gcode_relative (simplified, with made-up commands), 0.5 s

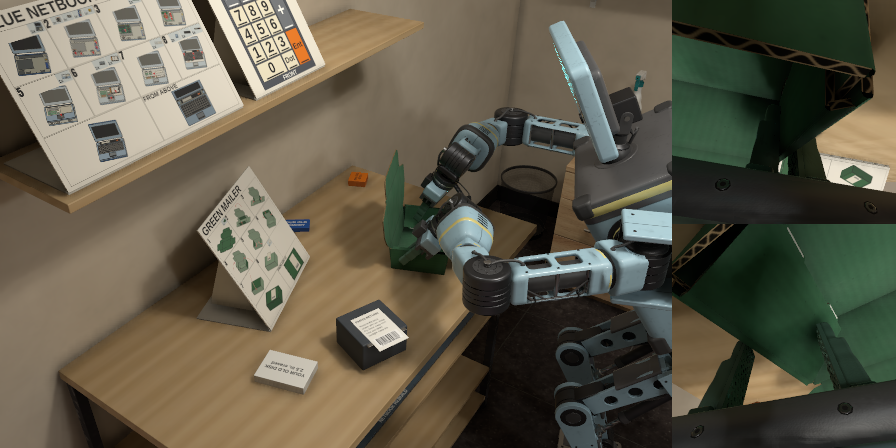R 595 -98 53, 41 -11 -91, 28 96 1, 56. L 604 111 38, 64 3 -76, -4 100 1, 9. Base. Camera 348 1494 1075, 25 -79 -55, -96 -29 -2

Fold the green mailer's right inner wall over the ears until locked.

T1 G91 G1 X20.2 Y1.9 Z-3.3 A-12.1 B-7.3 C14.8 S34.0
T2 G91 G1 X0.0 Y0.0 Z0.0 A0.0 B0.0 C0.0 S0.0
